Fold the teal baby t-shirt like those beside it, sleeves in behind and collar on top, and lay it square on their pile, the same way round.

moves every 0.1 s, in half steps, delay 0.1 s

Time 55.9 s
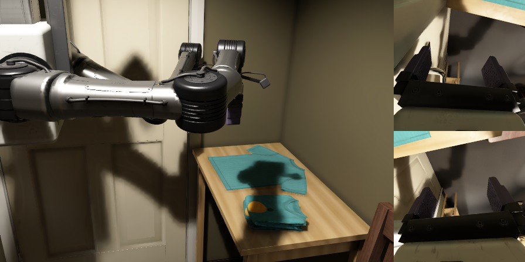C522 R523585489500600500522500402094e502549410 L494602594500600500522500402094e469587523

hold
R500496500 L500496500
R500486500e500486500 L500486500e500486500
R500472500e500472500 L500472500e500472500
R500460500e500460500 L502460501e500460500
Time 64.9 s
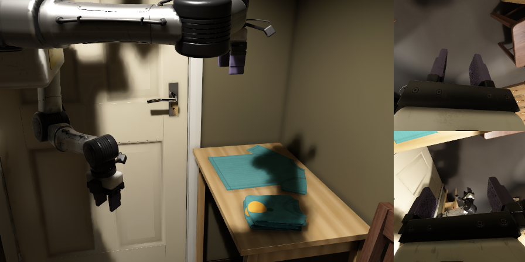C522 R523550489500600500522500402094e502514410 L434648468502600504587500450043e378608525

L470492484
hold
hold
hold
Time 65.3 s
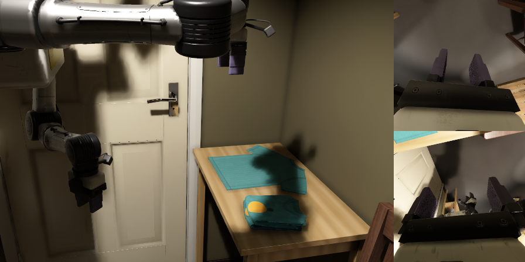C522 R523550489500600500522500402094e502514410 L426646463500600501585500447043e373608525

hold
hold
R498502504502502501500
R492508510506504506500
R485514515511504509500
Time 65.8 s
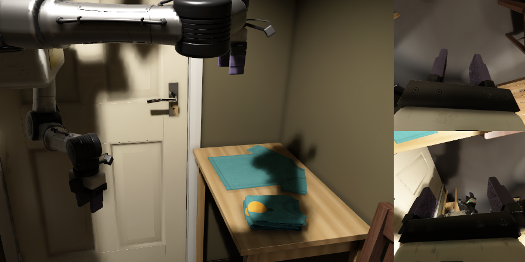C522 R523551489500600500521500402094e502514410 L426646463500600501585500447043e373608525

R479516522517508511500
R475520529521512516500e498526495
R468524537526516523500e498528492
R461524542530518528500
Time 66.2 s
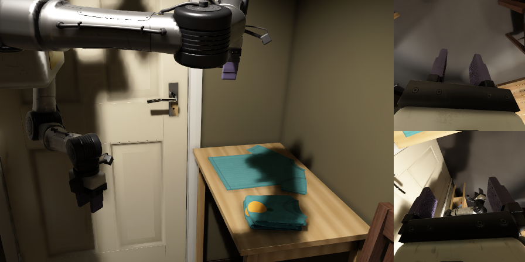C522 R519554494491599512515513402094e502519410 L426646463500600501585500447043e373608525

R454520546533522532500
R451514551534528537500e491554491
R450508553537532545500e489554487
R451500551539536553500e485560485
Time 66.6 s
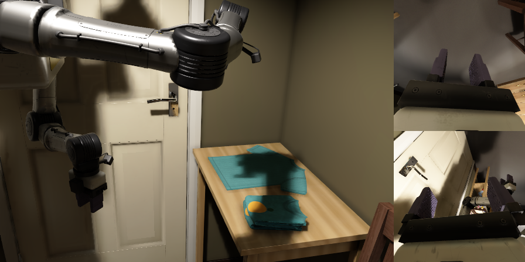C522 R509558504473589538492537407094e501529408 L426646463500600501585500447043e373608525

R454492550538542560500e480570482
R463484546537544566500e477570483
R473476540536546575500e472574480
R487470532536550584500e466578479
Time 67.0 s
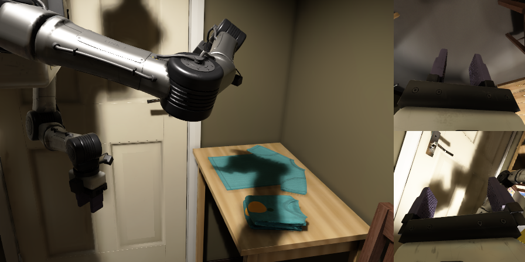C522 R500557514457558569448547428094e497542405 L426646463500600501585500447043e373608525

R504468523533552589500e461578476
R520470509532552595500e454578475
R537476495531552601500
R555490480531552606500
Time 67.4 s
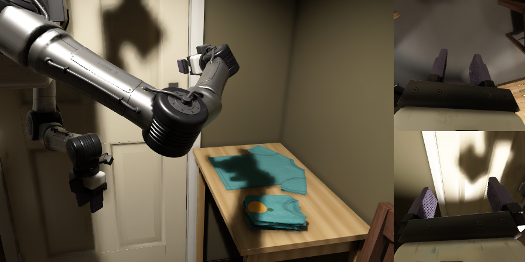C522 R500550519466511593407510465094e489559400 L426646463500600501585500447043e373608525

R567508466531552610500
R575528450529550614500
R579550436528550616500
R575574422530550615500
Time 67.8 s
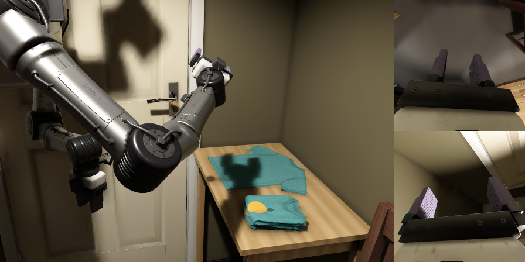C522 R513551513510479597421439495094e477574394 L426646463500600501585500447043e373607525

R563598414530552612500
R548618405527552613500
R531632398527552608500e423538466
R509644393524554605500e420534467
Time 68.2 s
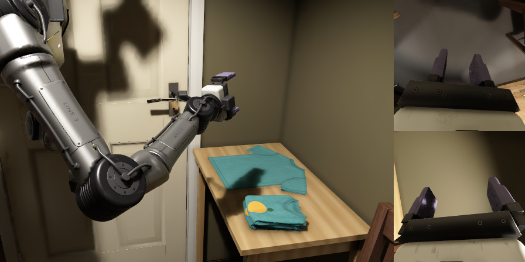C522 R527571494560491580493400494094e460585386 L426646463500600501585500447043e373607525

R485650391522556601500e419530469
R463648393520554596500e422524468
R443642396516554591500e425518470
R423634400512554586500e427512471
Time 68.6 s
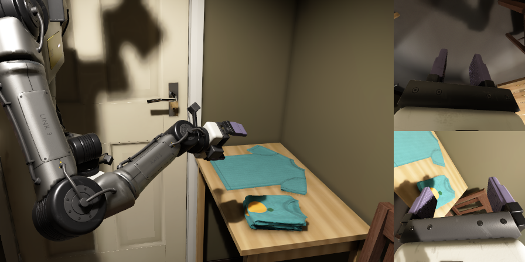C522 R525602471578534553556424467094e443591379 L426646463500600501585500447043e373608525

R408620406507554579500e430508473
R399606410502552574500
R395588417501548569500
R393574425498544563500
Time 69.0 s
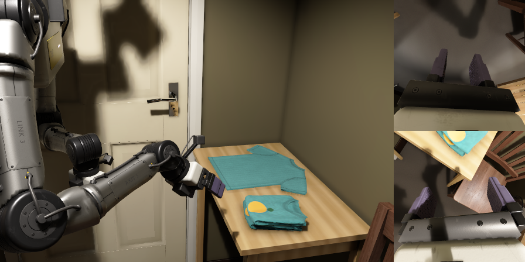C522 R506628451561574528570466437094e428593373 L426646463500600501585500447043e373608525

R395560433494540556500
R400546441493536551500
R406534446491530545500
R416524454492526539500
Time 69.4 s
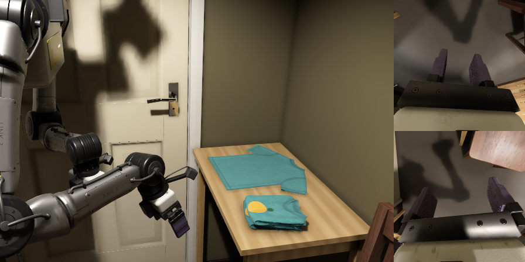C522 R484641436530595512556492418094e417592369 L426646463500600501585500447043e373608525

R429516463492522532500
R441512470493518526500
R453508477493514521500
R468504484494510515500
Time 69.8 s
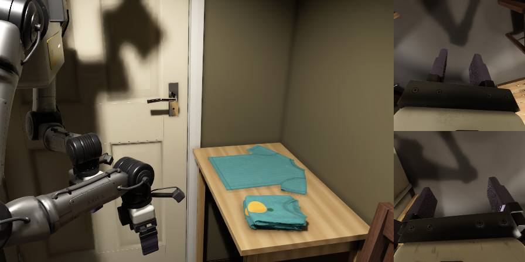C522 R468645427507600503543499410094e410591366 L426646463500600501585500447043e373608525

R482502492
hold
R501500498499500502500
hold
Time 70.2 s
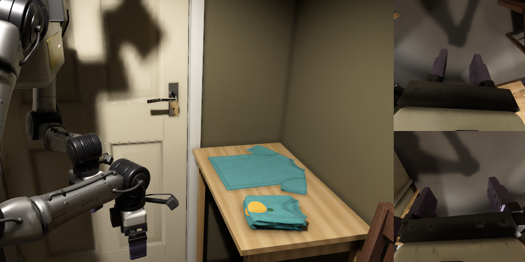C522 R463646425501600500539500408094e408590365 L426646463500600501585500447043e373608525

hold
hold
B504500500
B511500500
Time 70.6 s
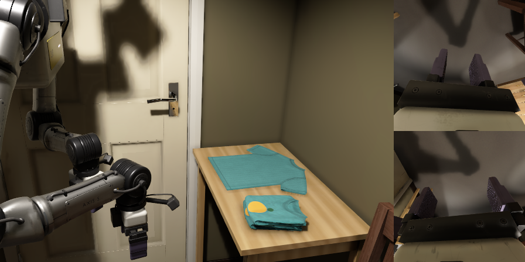C522 R463646425500600500539500408094e408590365 L426646463500600501585500447043e373608525

B521500500
B530500500
B538499500
B546499500
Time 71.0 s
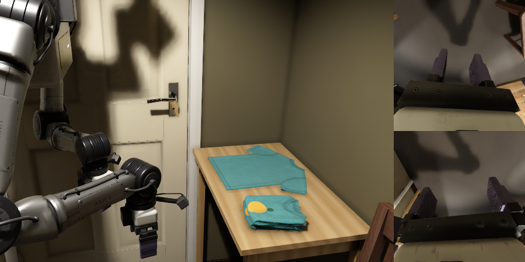C522 R471646426500600500539500408094e416590367 L433646465500600501585500447043e381608527

B552500500
B557500500
B562499500
B567499500
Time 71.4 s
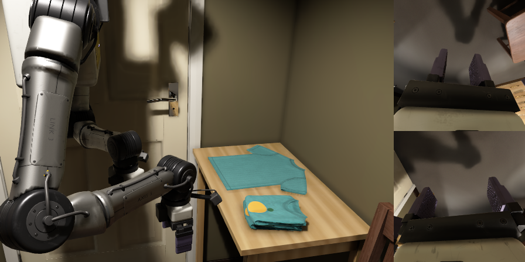C522 R492646431500600500539500408094e437590372 L455646470500600501585500447043e402608531

B569500500
B571500500
B571499500
B570499500
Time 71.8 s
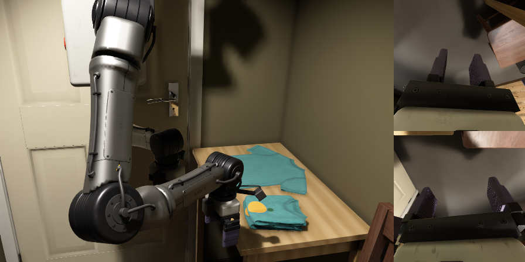C522 R521646437500600500539500408094e466590378 L484646476500600501585500447043e431608537

B567500501
B563500501
R497500501 B559499500
B554499500
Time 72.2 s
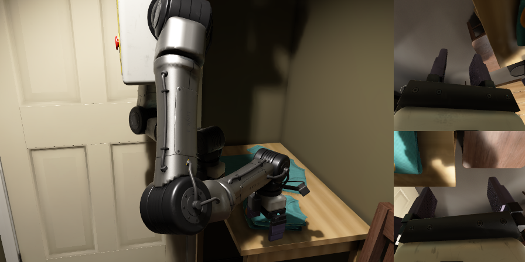C522 R550646444500600500539500408094e495590384 L513646482500600501585500447043e460608543

B548500500
B540500500
B532499500
B525499500
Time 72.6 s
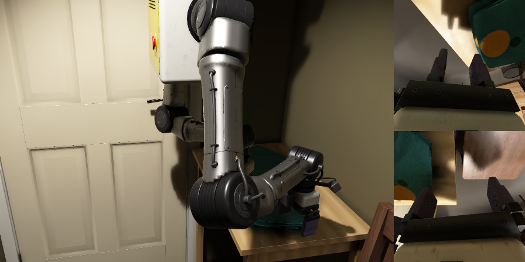C522 R571646448500600500539500408094e516590389 L534646487500600501585500447043e480608548

B516500500
hold
B501500505
B500500515
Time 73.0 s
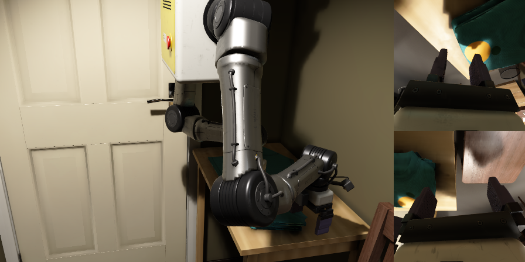C522 R578646450500600500539500408094e523590390 L541646488500600501585500447043e488608549

B500500527
B500500538
B500500547
B500500557
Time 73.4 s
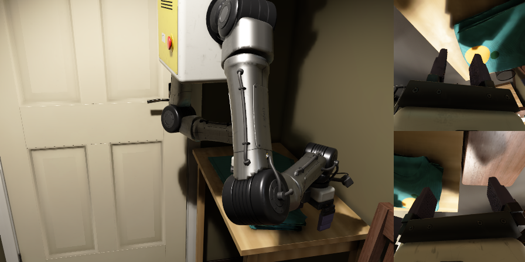C522 R581646455500600500545500411094e531590392 L541646491500600501588500453043e484608548

B501500564
B501500570
B500500574
B500500578
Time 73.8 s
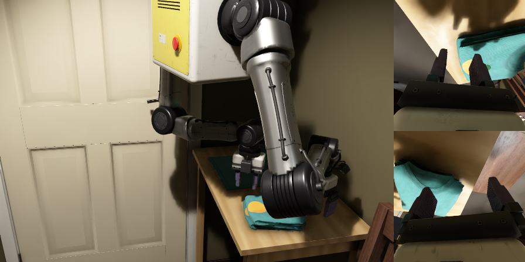C522 R589646471500600499561500421094e551590400 L543646499500600501596500470043e476608544

B500500579
L500500500 B500500578
B500500575
B500500571
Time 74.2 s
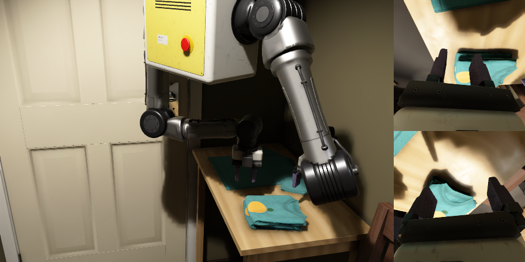C522 R593646493500600499578500437094e573590414 L542646508500600500600500494043e466608537

B500500565
B500500558
B500500549
B500500539
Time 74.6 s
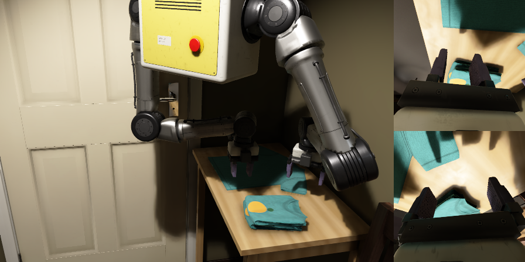C522 R593646511500600499589500454094e589590430 L540646516500600500599500513043e460608530

B500500528
B500500516
hold
hold
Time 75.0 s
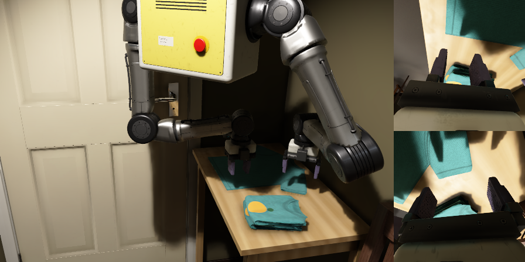C522 R592646519500600500593500462094e595590438 L538646520500600500597500522043e457608526

B500500500
E489502
E465507
E432513
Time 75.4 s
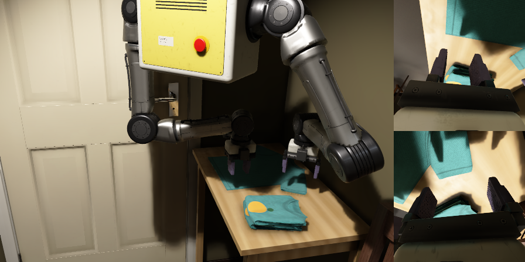C522 R592646519500600500593500462094e595590438 L538646520500600500597500522043e457608526

E399520
E374525
E360527
E358527
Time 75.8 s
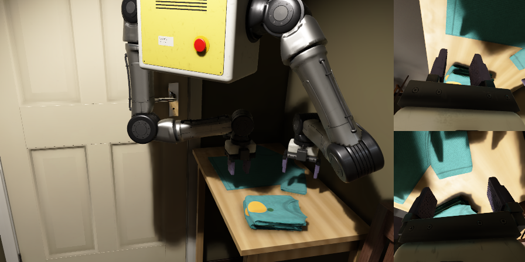C522 R592646519500600500593500462094e595590438 L538646520500600500597500522043e457608526

E371525
E395521
E431514
hold
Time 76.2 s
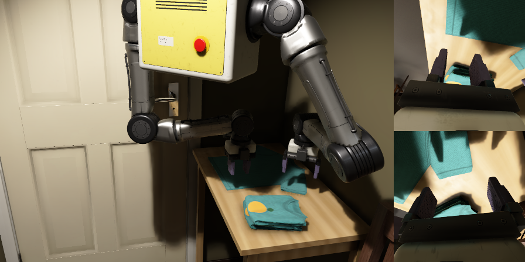C522 R592646519500600500593500462094e595590438 L538646520500600500597500522043e457608526

hold
hold
hold
hold
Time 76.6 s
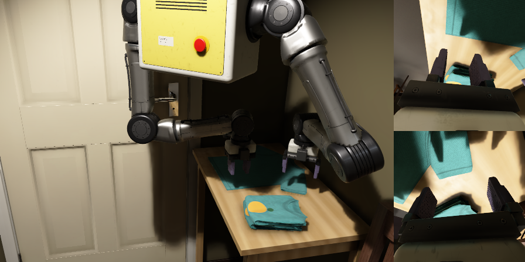C522 R592646519500600500593500462094e595590438 L538646520500600500597500522043e457608526

hold
R500502500500498500460
R502506500500494500460 L500506502
R503512503500488500460 L500514502
R503518503500482500500 L499518504
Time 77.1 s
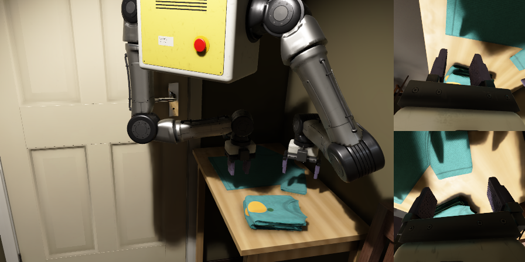C522 R592647519500600500594500465094e596590439 L538647520500600500597500523043e457608526

R503522503500478500500 L499520504
R503522503500476500460 L499524504
R505524503500474500467 L499526504
R503524503500472500500 L499526504
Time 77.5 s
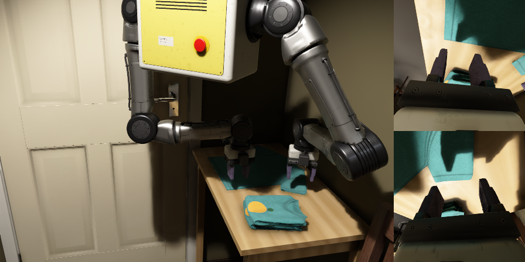C522 R593651520500600500598500482062e598590440 L538652521500600501597500522043e457608526

R504526501500472500500 L499524504
R503526503500472500500 L499524504
R502524502500472500500 L500524502
R502522500500474500500 L500522500
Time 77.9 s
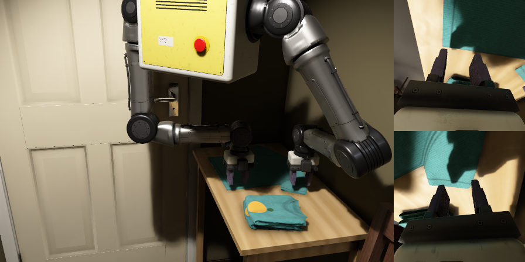C522 R593657521500600499600500503042e601589442 L538657522500600501597500522043e457608527

R502520500500478500500 L500520500498502500500
R502516500500482500500 L500518500
R500514500502484500500 L500514502
R500508498500490500500
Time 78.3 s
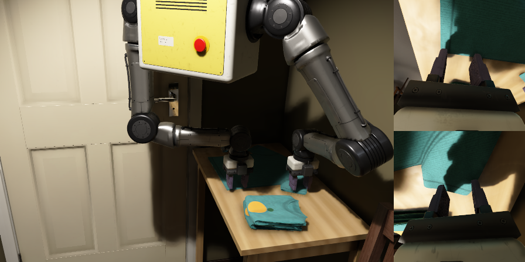C522 R594661521500600500598500519042e603589444 L538661522500600500598500522043e457608527

hold
L500500500
hold
hold
hold
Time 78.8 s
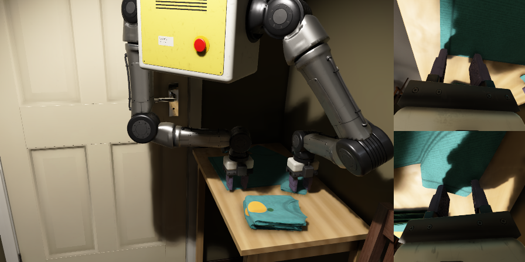C522 R594662521500600500598500522042e603589444 L538662522500600500598500522043e457608527

R500502502 L500502500
R500504500 L500504500
R500506500 L500506500
R500506500 L500506500
R500506500 L500506500
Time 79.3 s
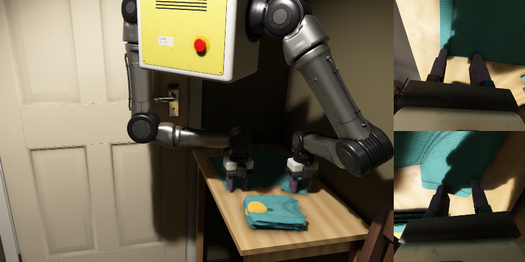C522 R594663521500600500598500522042e603589445 L538663522500600500598500522043e457608527

R500506500 L500506500
R500506500 L500506500
R500506500
R500506500 L500504502
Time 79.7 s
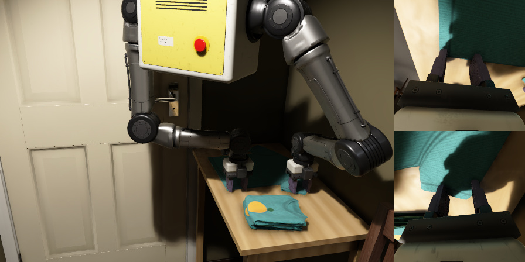C522 R594664521500600500598500522042e603589445 L538664522500600500598500522043e457608527

R500506500
R500506500 L500502500
L500502500
L500504500
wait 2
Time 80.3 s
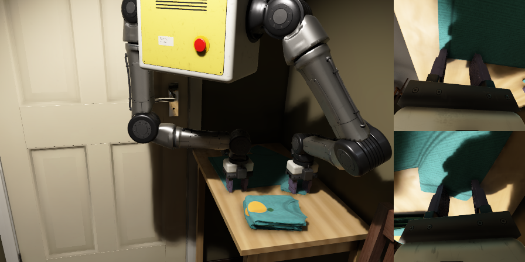C522 R594665521500600500598500522042e602589445 L538665522500600500598500522043e457608527

hold
hold
hold
R500504500500500500495 L500504500500500500495
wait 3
L498502500
hold
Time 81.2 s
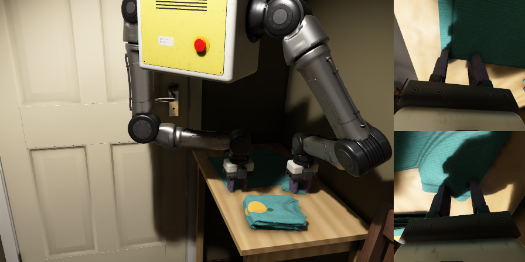C522 R594665521500600500598500522037e603589445 L538664522500600500598500522038e457608527

R500504498500500498497 L500504500500500500497
L502504500
R500504498500500500496 L502504500500500500496
L504506501
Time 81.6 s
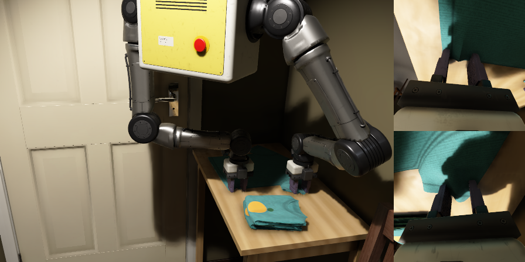C522 R594665521500600500598500522031e603589445 L538665522499600500598500522031e458608527

R500504498500500500496 L504504501500500500496
L504504501
R500506498500500498496 L502506500498500500496
L504506501
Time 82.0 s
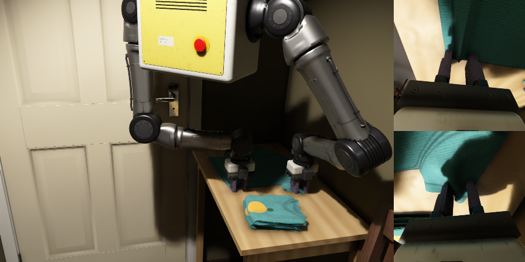C522 R594665521500600500598500522024e603589445 L539665522499600501598500522024e459608527

R500504498498500500495 L504506501500500500496
L504504501
R500504500500500500497 L502504500500500500496
R500506498 L504506501
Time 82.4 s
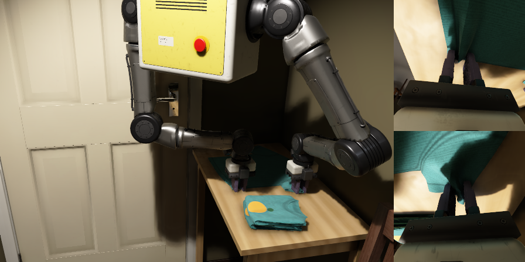C522 R593665521500600500598500522016e603589445 L540665522499600501598501522016e459608527

R502506498500500498495 L504506501498500500496
L504506501
R500506498500500500494 L504506501500500498494
R500506498500500500494 L504506501500500498494
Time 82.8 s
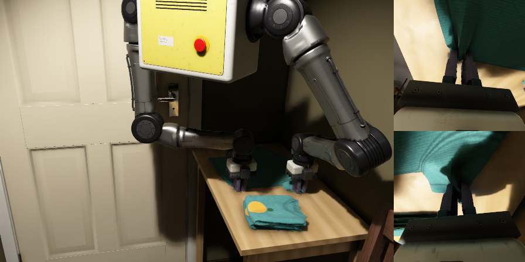C522 R594665521500600500598500522007e602589445 L541665522499600500598500522008e460608527

L504506501
L506506501
L508504502
hold
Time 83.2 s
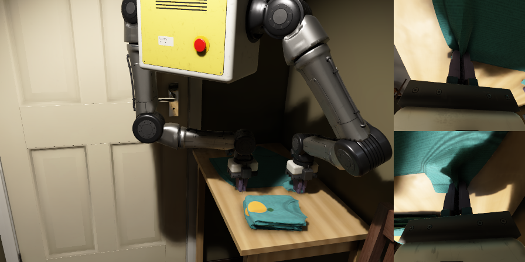C522 R594665521500600500597500522004e603589445 L542665523500600501598500522004e461608527

L500506500
R500508498
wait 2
R500498498494502499500 L498502500494500499500
R500488500490502498500 L498498500490500498500
R499480504491500496500 L500494502488500497500
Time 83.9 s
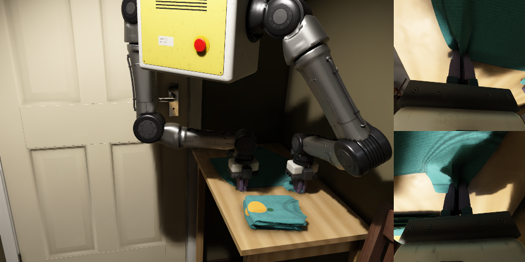C522 R594664521500600499598500522004e603590445 L543664523500600499598500522004e461608528

R501474504491500496500 L500490502488500497500
R500470508488500497500 L499486504488500497500
R497468512486500497500 L499486504488500497500
R496468518486500497500 L499484506486500497500
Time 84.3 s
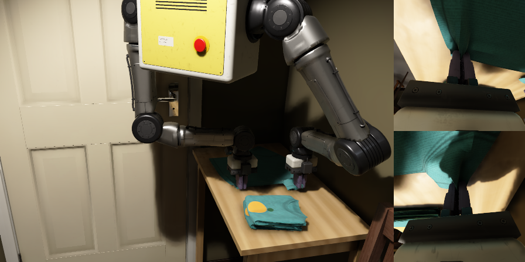C522 R594659522502600491598500522004e604590448 L542662523502600491598500522004e460608528

R496468520486500497500 L499486506484500496500
R494468525484500496500 L498486510484500498500
R494468527484500496500 L497486512484500498500
R493470533484500498500 L497486514482500496500
